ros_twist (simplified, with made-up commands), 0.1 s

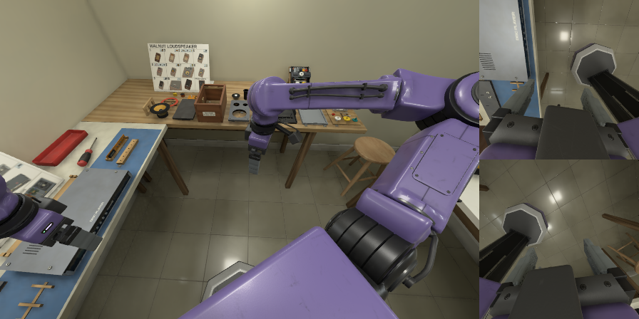R 379 -250 202, 0 0 -100, 64 -77 0, 94. L 379 249 202, 0 0 -100, -64 -77 0, 94. Base. Head -29 50. Camera 116 -37 596, 56 -31 -77, -48 -88 0

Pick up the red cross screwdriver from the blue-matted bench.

right_twist: {linear: {x: 0.000, y: 0.000, z: 0.000}, angular: {x: 0.00, y: 0.00, z: 0.00}}
right_gripper: {position: 0.094}
left_twist: {linear: {x: 0.000, y: 0.000, z: 0.000}, angular: {x: 0.00, y: 0.00, z: 0.00}}
left_gripper: {position: 0.094}
cmd_vel: {linear: {x: 0.252, y: 0.000}, angular: {z: -0.04}}
head: {pan: 0.00, tilt: 0.00}
